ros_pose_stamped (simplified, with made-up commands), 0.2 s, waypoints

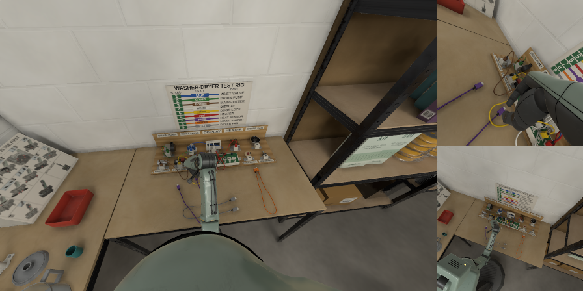R 591 -28 909, 2 -7 -100, 88 47 -1, 4, tips 20 39 147, 21 73 149, 8 52 88, -13 48 79. Base. Head -17 46. Camera 107 -24 1627, 67 -20 -72, -29 -96 0
pose: {position: {x: 0.5913, y: -0.0280, z: 0.9090}, orientation: {x: 0.515, y: 0.856, z: -0.025, w: 0.028}}
gripper: {position: 0.0041}
thumb: {thumb_x: 0.0198, thumb_y: 0.0392, thumb_z: 0.1474}
index: {index_x: 0.0214, index_y: 0.0727, index_z: 0.1490}
middle: {middle_x: 0.0080, middle_y: 0.0523, middle_z: 0.0882}
ring: {ring_x: -0.0134, ring_y: 0.0483, ring_z: 0.0792}
base: {forward: 0.0000, left: 0.0000, turn_left: 0.000}
head: {pan: -0.296, tilt: 0.800}

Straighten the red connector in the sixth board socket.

pose: {position: {x: 0.5997, y: -0.0717, z: 0.9137}, orientation: {x: 0.736, y: 0.676, z: -0.009, w: -0.039}}
gripper: {position: 0.0100}
thumb: {thumb_x: 0.0197, thumb_y: 0.0349, thumb_z: 0.1487}
index: {index_x: 0.0204, index_y: 0.0767, index_z: 0.1500}
middle: {middle_x: 0.0079, middle_y: 0.0523, middle_z: 0.0903}
ring: {ring_x: -0.0134, ring_y: 0.0483, ring_z: 0.0806}
head: {pan: -0.291, tilt: 0.809}
